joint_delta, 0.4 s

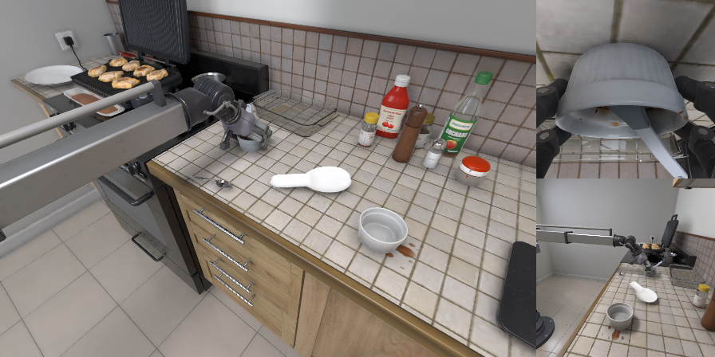R joints -6 259 304 9 -52 -104, 1235 151 35, 60 18 -78, -29 96 0, 78, tips 18 -50 147, 18 44 147, -18 46 147, -18 -51 147. Torso joints 811. Camera 762 -383 476, 54 53 -66, 69 -72 -2

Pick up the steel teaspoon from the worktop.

R499498497500500501485t500504500i500488499m500487500r500518500
